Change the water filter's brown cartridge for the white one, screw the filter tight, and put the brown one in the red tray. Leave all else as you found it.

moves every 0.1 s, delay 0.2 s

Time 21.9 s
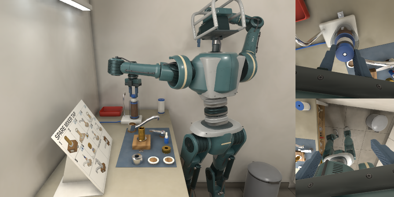C517 R602511587500600500595500531110e672478566 L473593565499600501587501451037e458530491

L501500500499546499500
L500500500500554499500
L500500500500554499500e500499500
L500500500500554500500
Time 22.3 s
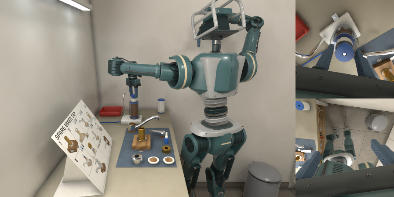C517 R602511587500600500595500531110e672478566 L473593565500600500548500412047e458531492

L500500500501554500500
L500500500501554499500
L500500500500554499500e500498500
L500500500500553500500
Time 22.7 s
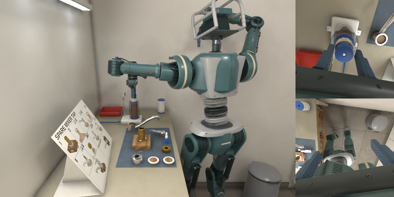C517 R602511587500600500595500531110e672478566 L473593565500600500467500405047e458531491

L500500501501554500500
L500500500501554499500
L500500499500554499500
L500500500500555500500e500499500
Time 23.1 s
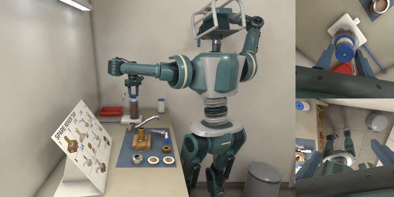C517 R602511587500600500595500531110e672477566 L473593565500600500409500459047e458531492

L500500500501554500500
L500500500501554500500
L500500500500555500500e500498500
L500500500500554499500
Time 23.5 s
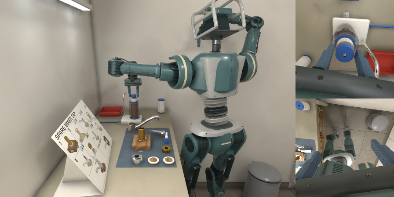C517 R602511587500600500595500531110e672478566 L473593565500600500409500540047e458532491

L500500501500554499500
L500500500500554500500
L500500500501555500500
L500500499500554499500e500498498
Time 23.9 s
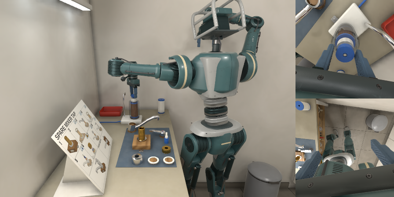C517 R602511587500600500595500531110e672478566 L473593565500600500469500595047e458532492

L500500500500554499500
L500500501501554500500
L500500500501554500500
L500500499500554500500
